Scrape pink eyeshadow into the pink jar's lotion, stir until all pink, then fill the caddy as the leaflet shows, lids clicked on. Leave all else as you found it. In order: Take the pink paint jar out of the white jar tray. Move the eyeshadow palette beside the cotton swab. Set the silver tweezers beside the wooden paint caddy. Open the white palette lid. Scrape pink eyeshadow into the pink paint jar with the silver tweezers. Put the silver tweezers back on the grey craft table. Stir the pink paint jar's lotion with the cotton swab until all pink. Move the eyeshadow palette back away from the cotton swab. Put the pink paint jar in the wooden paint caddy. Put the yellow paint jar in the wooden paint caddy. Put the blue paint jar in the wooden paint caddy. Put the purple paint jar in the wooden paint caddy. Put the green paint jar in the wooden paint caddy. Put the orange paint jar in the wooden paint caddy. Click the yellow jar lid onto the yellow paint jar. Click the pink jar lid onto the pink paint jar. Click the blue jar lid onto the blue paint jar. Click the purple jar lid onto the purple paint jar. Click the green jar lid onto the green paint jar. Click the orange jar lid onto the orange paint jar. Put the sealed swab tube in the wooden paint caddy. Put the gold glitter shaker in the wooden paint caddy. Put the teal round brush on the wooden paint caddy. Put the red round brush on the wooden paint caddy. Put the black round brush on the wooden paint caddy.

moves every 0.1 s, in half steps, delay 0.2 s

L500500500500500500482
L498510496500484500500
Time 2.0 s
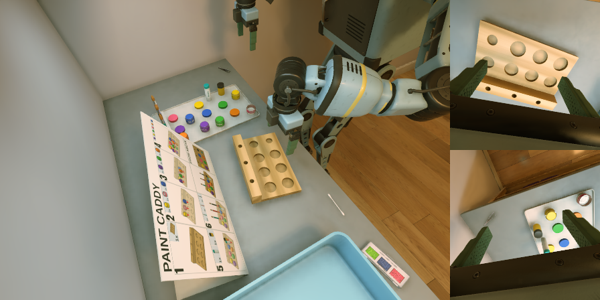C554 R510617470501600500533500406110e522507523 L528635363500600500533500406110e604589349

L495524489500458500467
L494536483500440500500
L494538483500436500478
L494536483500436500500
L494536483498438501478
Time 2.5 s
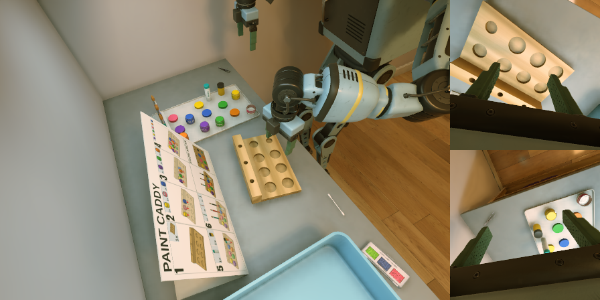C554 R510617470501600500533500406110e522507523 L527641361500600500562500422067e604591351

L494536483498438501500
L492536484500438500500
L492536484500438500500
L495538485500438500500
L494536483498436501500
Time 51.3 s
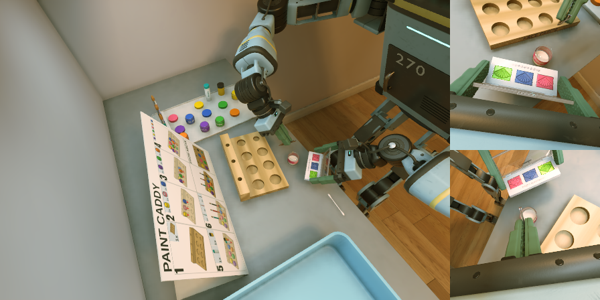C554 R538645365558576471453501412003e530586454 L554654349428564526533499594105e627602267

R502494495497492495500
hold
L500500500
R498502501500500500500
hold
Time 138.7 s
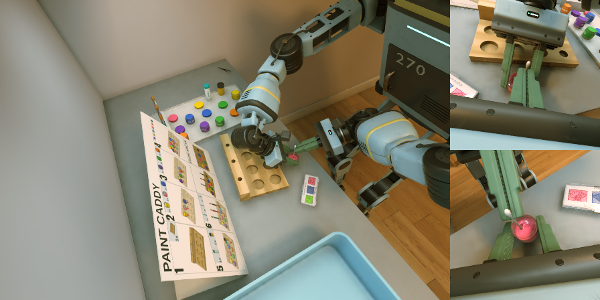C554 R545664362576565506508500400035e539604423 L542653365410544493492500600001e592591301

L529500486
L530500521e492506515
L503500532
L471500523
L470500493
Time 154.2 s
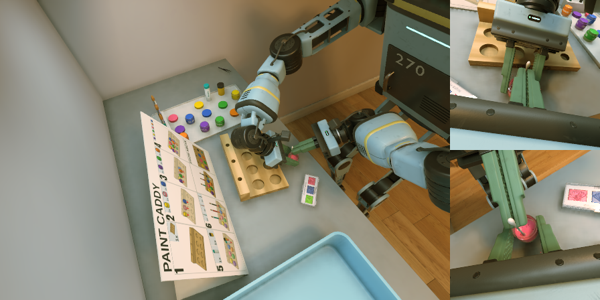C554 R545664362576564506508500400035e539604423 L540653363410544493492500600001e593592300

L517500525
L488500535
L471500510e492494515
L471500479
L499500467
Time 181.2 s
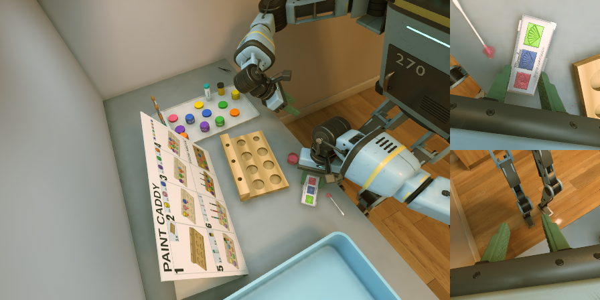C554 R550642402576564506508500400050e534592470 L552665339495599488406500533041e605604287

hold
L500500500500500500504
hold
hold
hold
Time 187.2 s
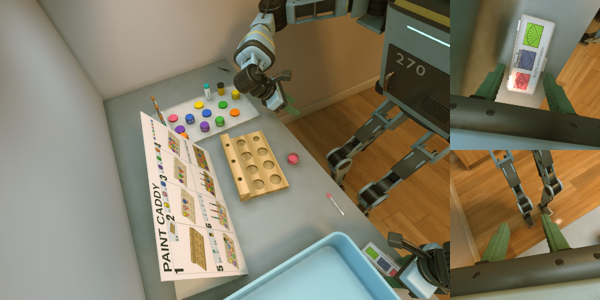C554 R550642402576564506508500400050e534592470 L588666276492599512580499559060e669603257

L496424497
L492410497
L492404497500500500500
L492404497
L492404497e479470493
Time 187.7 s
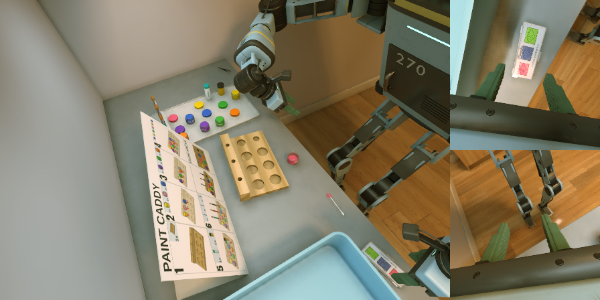C554 R550642402576564506508500400050e534592470 L587648276492599512580500559060e668598255

L490410498
L495444498
hold
hold
hold
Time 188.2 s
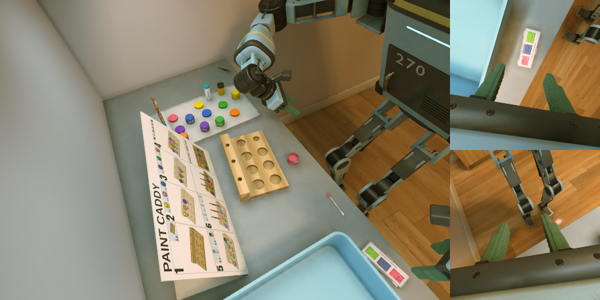C554 R550642402576564506508500400050e534592470 L586627275492599511580500559060e664592254

hold
hold
B503498500
B510491500
L498500501 B519483501
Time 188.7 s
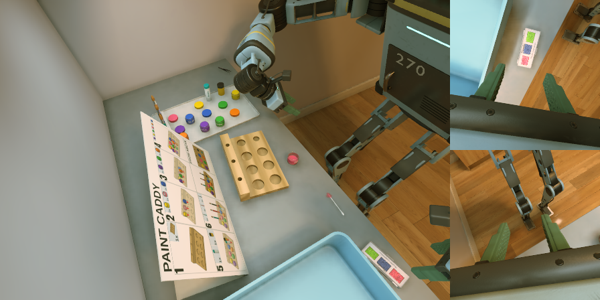C554 R550642402576565506508500400050e534592470 L586627275492599512581500559060e664592254

B527476501
B531473501
B529474501
B523480501
B514488500
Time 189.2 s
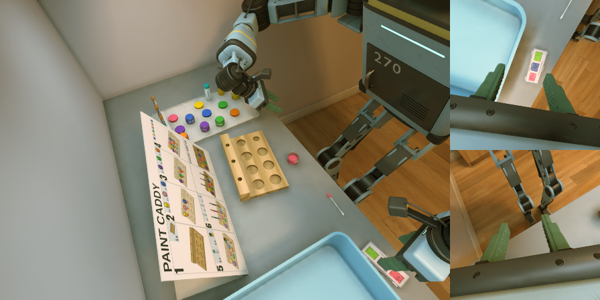C554 R533642406576564506508500400050e519592473 L570627280492599512580499559060e650592258

hold
hold
hold
hold
hold
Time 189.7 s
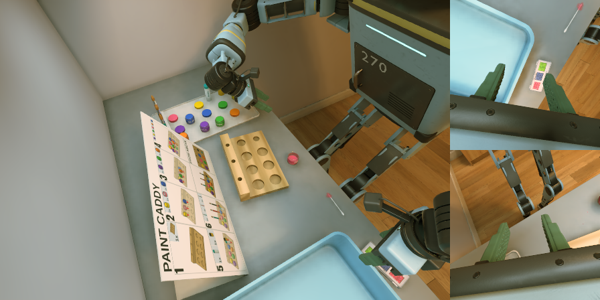C554 R527642408576564506508500400050e511592476 L564627281492599512580500560060e642592260

hold
hold
R515508463500506513497
R526518427499512525500
R530520413498514532500
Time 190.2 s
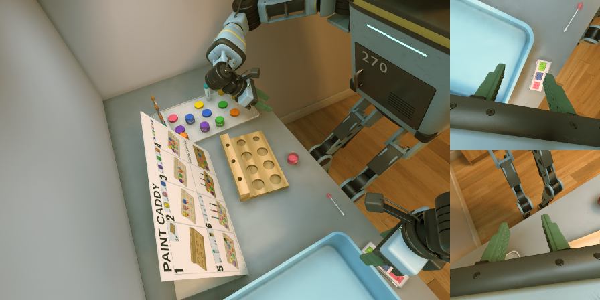C554 R527643407575565506507500400050e511592476 L564627281492599512580500560060e642592260

R531520415498514532500
R532520417500514531500e491490442
R531518415500514531500e491484433
R529516414500514531500
R529518416502514530500
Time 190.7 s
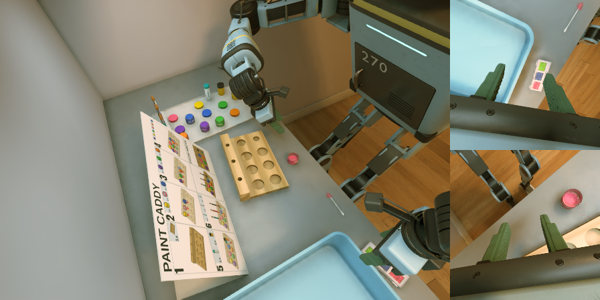C554 R536648384554584498495501400047e509591464 L564627281492599511580500560060e642592260

R530518418505514531500
R527516424504514530500
R517508453500510518500
R505502484499504507500
hold
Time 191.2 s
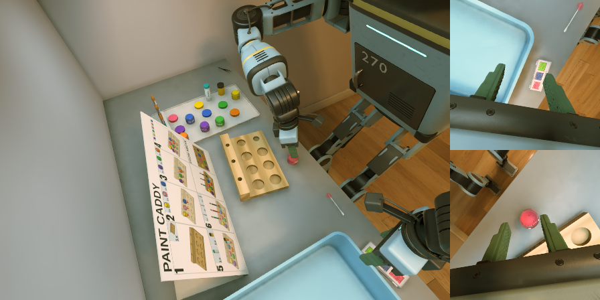C554 R544653362528596495482500402047e509588440 L564627281492599512580500560060e642592260

hold
R499526503
R498552505501500497500
R498550505
R499534503
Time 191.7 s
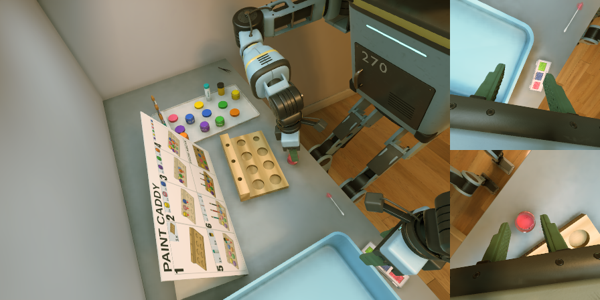C554 R544657362527596495481500402047e510589438 L564627281492599512580500560060e642592260

R501518502
hold
hold
R500500500500500500483
hold
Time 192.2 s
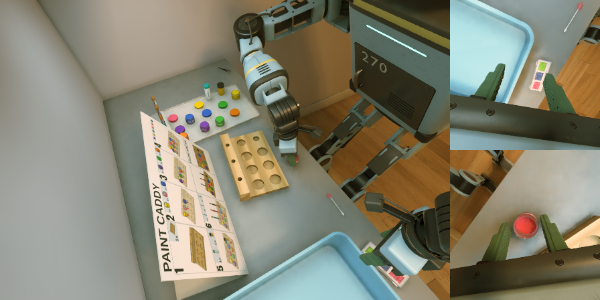C554 R544663363528596495481500402047e511593439 L564627281492599512580500560060e642592260

hold
hold
hold
R500500500500500500493
hold
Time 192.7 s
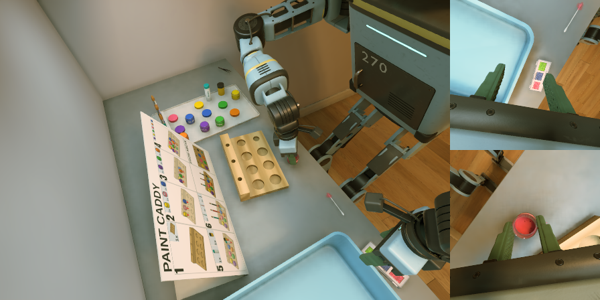C554 R544663363528596495481500402035e511593439 L564627281492599512580500560060e642592260

hold
R500474500
R495452498e494468501
R464464491e496472500
R433488482
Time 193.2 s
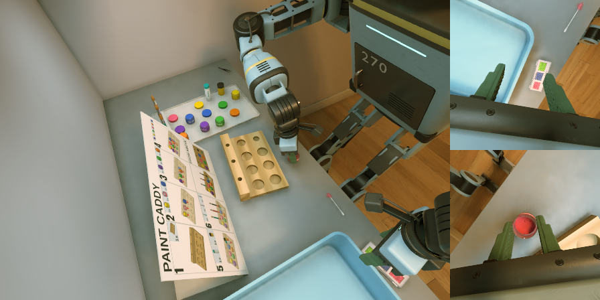C554 R544659362528596495481500402035e510592439 L564627281492599512580500560060e642592260

R419498478
R418500479
R418498479
R419498478
R419498478
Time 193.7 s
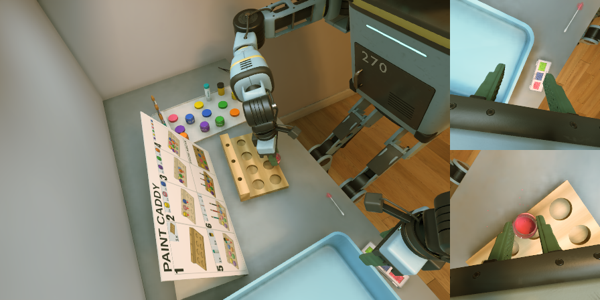C554 R525656357528596495481501402035e510589437 L564627281492599511580500560060e642592260

R424500482
R453498488
R487498496
R498500501
hold
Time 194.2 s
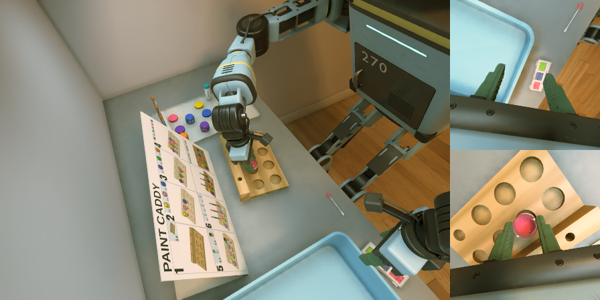C554 R508656353528596495481500402035e513590429 L564627281492599511580500560060e642592260

R500502500
R504510498
R505518497
R504520498
R500518500
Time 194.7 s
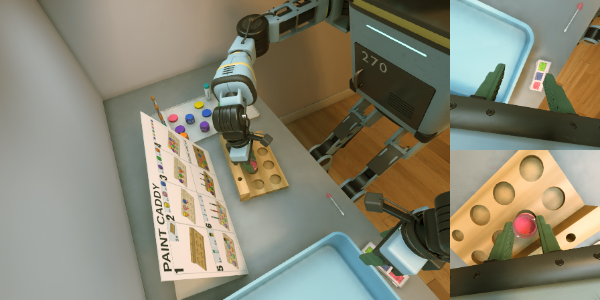C554 R508657353528596495481500402035e513590429 L564627281492599512580500560060e642592260

R500516500
R500514500
R500510500
hold
hold
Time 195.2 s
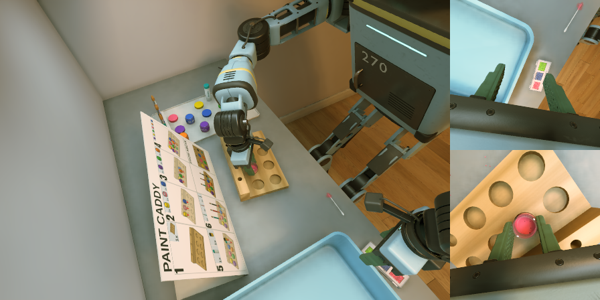C554 R509661352528596495481500402035e513592428 L564627281492599511580500560060e642592260

R500506500500500500512
hold
hold
hold
R499498503
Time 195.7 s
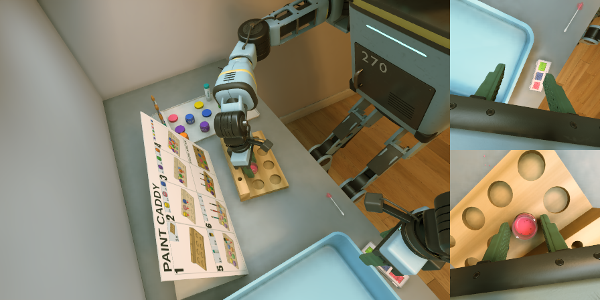C554 R509662352528596495481500402047e514593428 L564627281492599512580499560060e642592260

hold
hold
hold
R502472499
R501444506
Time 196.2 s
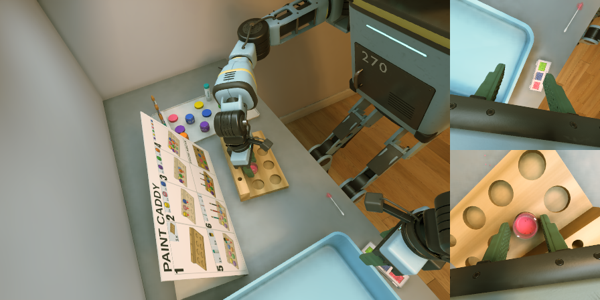C554 R508662353528596495481500402047e513593428 L564627281492599512580500560060e642592260

R494440541499506498500
R489456581498514496500e471470595
R488472605500518496500
R488486609500518496500
R489498608499516494500
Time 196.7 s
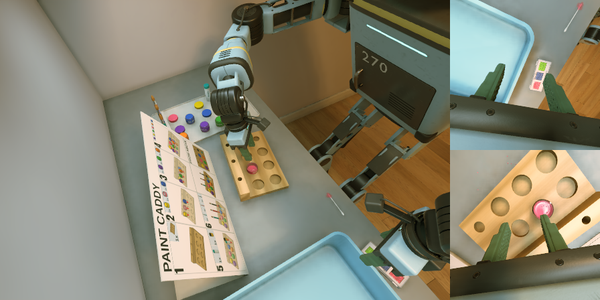C554 R507650364528596492475500403047e509586440 L564627281492599512580500560060e642592260

R489502608499516494500
R490506610499516494500
R488506611497518495500
R488506609498518496500e528494605
R487506607500516496500e533490597
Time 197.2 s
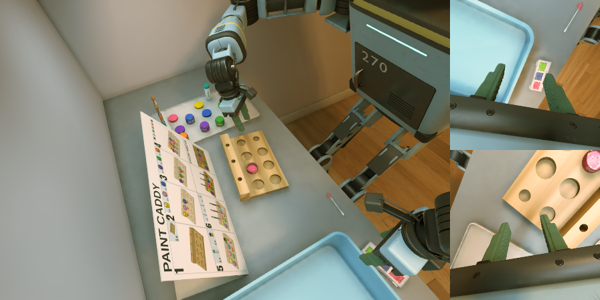C554 R504649394531594486460500409047e509585472 L564627281492599512580500560060e642592260

R487504607500516496500e539494592
R488504609497516495500e548496590
R489506608497516495500e551494584
R487506607498516496500e550492573
R487506607498518496500e556492571
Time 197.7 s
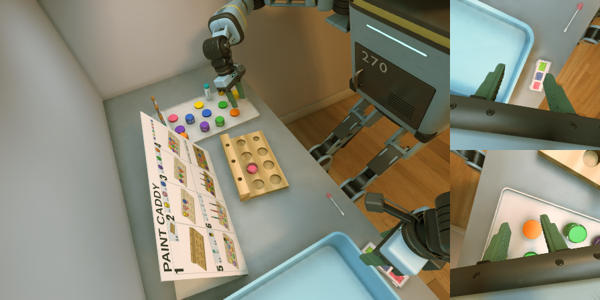C554 R500651424531593479445500416047e519584499 L564627281492599512580500560060e642592260

R488504600498516496500e553492561
R494504564499510498500e530494532
R499502521
hold
hold
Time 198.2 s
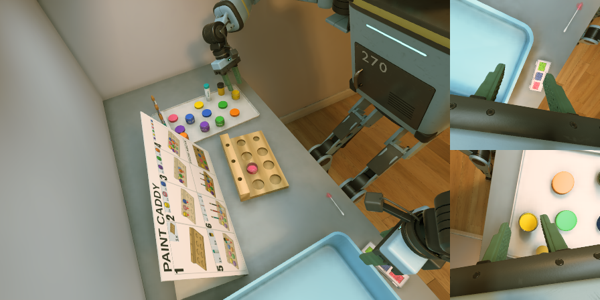C554 R498652447530591473435500424047e532582516 L564627282492599511580500560060e642592260

hold
hold
R498526496
R498550492
R500550496
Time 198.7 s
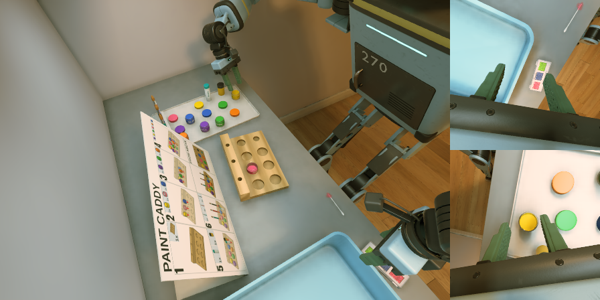C554 R497652447530592473435500424047e532582516 L564627281492599511580500560060e642592260

R500534500
R500518500
R500504500500500500500
R500500500
R500500500500500500483
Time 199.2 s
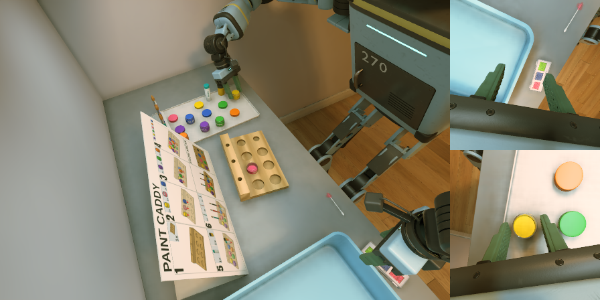C554 R497662446531591474435500424047e530585513 L564627281492599512580500560060e642592260

hold
hold
hold
hold
R500500500500500500493
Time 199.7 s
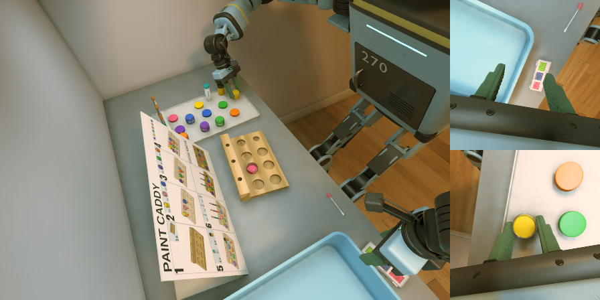C554 R497662446531591474435500424035e530585513 L564627281492599512580500560060e642592260

R500500500500500500504
hold
hold
hold
hold
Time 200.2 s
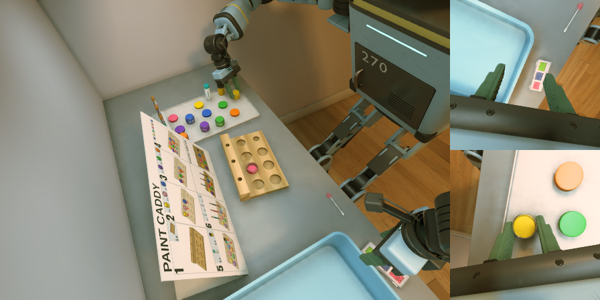C554 R497662446531591474435500424035e530585513 L564627281492599512580500560060e642592260

R500474500
R501452493500502500500
R506454454500512500500
R512470413499522498500
R514478394499526498500
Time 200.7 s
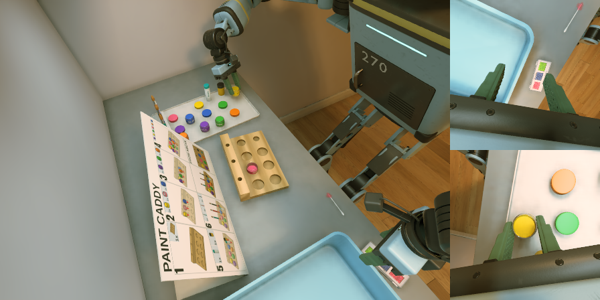C554 R497655444530592473433500425035e531584514 L564627281492599511580500560060e642592260

R513478393500526500500e466498459
R513478393500526500500e462494452
R514478394498528501500e462496447
R517478395498528501500e464500442
R514476394498528501500e464496437
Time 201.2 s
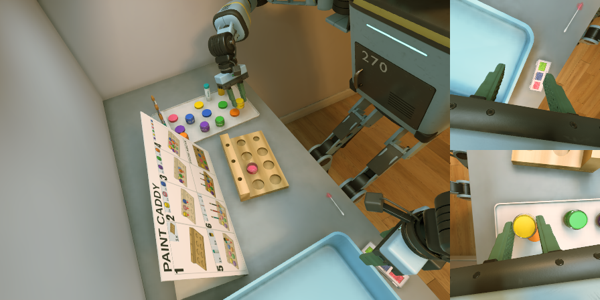C554 R502649416523591467417501444035e522583504 L564627281492599511580500560060e642592260

R514478394500528500500
R514478394500528500500
R512476395498528501500
R513478397498528501500
R515478396500528500500e478484411
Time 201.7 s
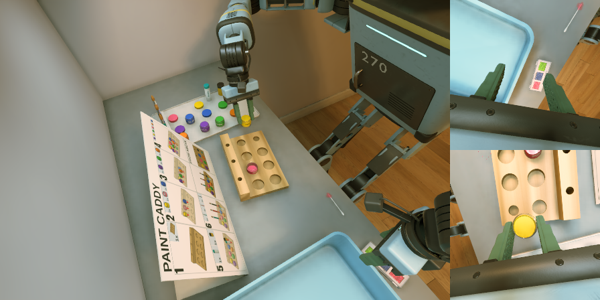C554 R506643387514592462406500467035e512582486 L564627281492599511580500560060e642592260

R514478394500528500500
R514486394500528500500
R514500399498528501500
R512526407498528501500
R510556417500528500500
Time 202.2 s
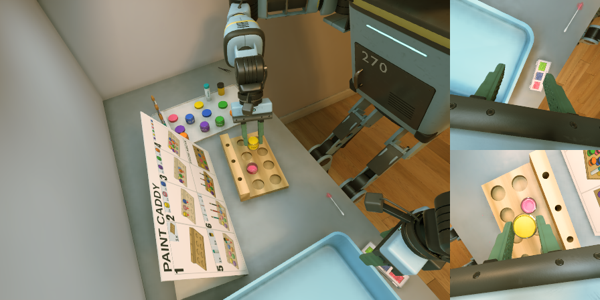C554 R510639358503592460400500493035e507580460 L564627281492599511580500560060e642592260

R510578430500526500500
R507580443498524501500e517540436
R503552470498516501500e511524463
R501518493
R499504503
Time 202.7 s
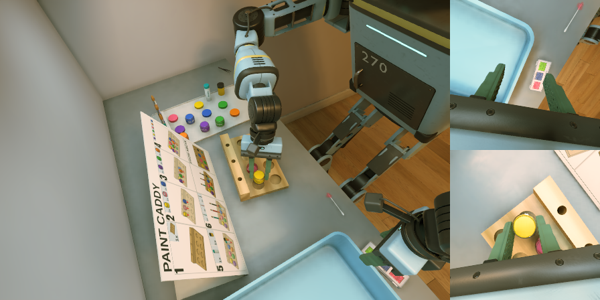C554 R513655338494592460401501517035e510588437 L564627281492599511580500560060e642592260

R499502503
hold
hold
R498510501
R498518501
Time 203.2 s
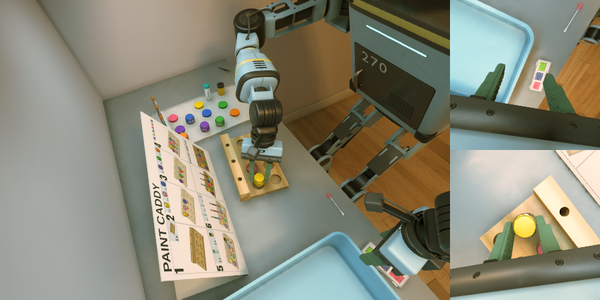C554 R512656338493591460402500518035e510589436 L564627281492599512580500560060e642592260

R498520501
R498516501
R500516500
R500516500
hold
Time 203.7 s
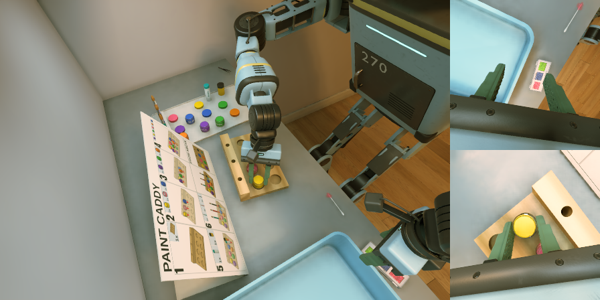C554 R512660338493591460402500518035e511591435 L564627281492599512580500560060e642592260

R500504500
hold
hold
R500504500500500500513
hold
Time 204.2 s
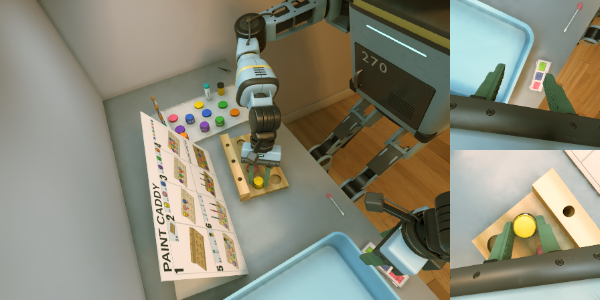C554 R512661338493591460402500518035e511592435 L564627281492599511580500560060e642592260

hold
hold
hold
hold
R500470500
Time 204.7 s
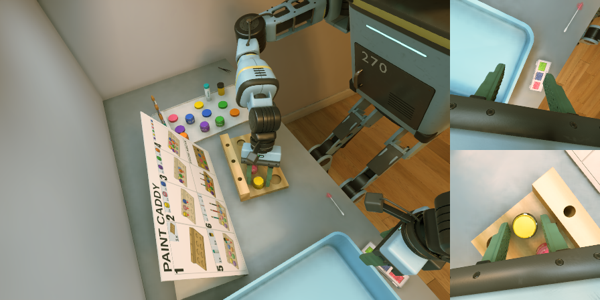C554 R512662338493591460402500518048e511592435 L564627281492599512580500560060e642592260

R494444505500504500500
R470442533502516499500
R447456564504528498500
R432472583504534498500e487470567
R429486587504534498500
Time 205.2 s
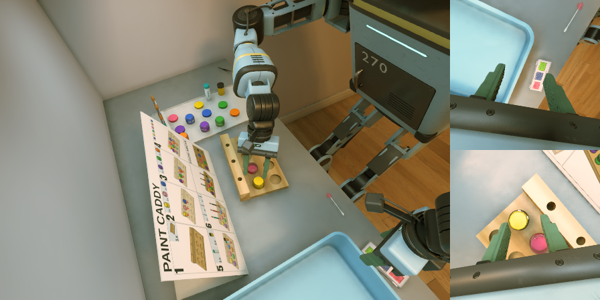C554 R508651343490592462403500526048e509587439 L564627281492599512580500560060e642592260

R428496588504534498500
R429504587505534497500
R428506588505534497500
R428506588505534497500
R429506590504534498500e504492552
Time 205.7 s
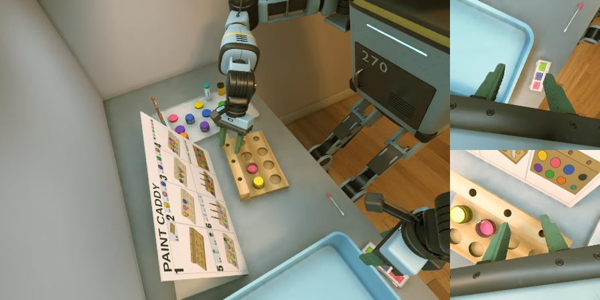C554 R488649367480593470417500555048e507583457 L564627281492599512580500560060e642592260

R429506587503534496500
R429506587503534496500
R430506589503536496500
R432506588503534496500
R432504588503534496500
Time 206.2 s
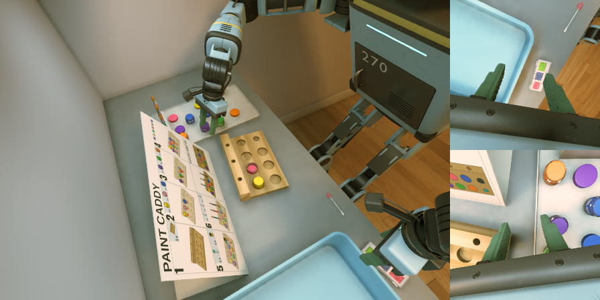C554 R468651391475595480439501579048e509582472 L564627281492599512580500560060e642592260

R430504589503534496500e503494519
R434504582503532496500
R460502549502520499500
R488502517
hold
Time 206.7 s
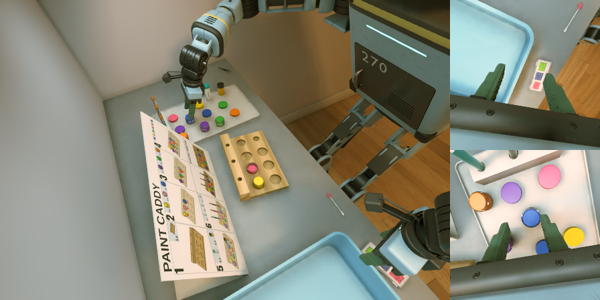C554 R450652414474596490466501594048e510582479 L564627281492599512580500560060e642592260

hold
hold
hold
R498528496
R498552496502500499500
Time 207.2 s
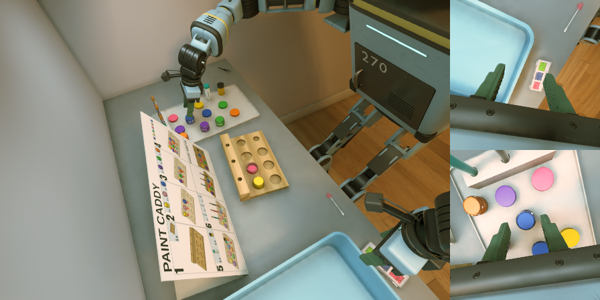C554 R450652414474596491467500594048e510582479 L564627281492599512580500560060e642592260

R499552498
R499534498
R500518500
hold
hold
